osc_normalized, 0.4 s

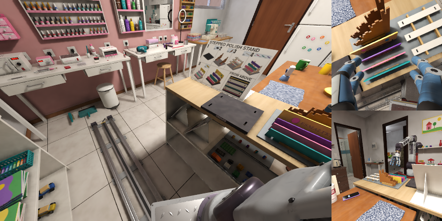R 456 -390 191, 11 -38 -92, -99 -15 -6, 113, tips 18 -65 147, 18 64 147, -18 64 147, -18 -64 147. Base. Camera 333 178 407, 75 -11 -66, -14 -99 0

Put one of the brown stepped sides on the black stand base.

[0.164, -0.163, -0.051, 0.056, 0.184, 0.403, -0.39, 0.000, 0.044, 0.001, 0.000, -0.085, 0.000, 0.000, -0.085, 0.000, 0.000, 0.085, 0.000, 0.000, 0.000, 0.000]
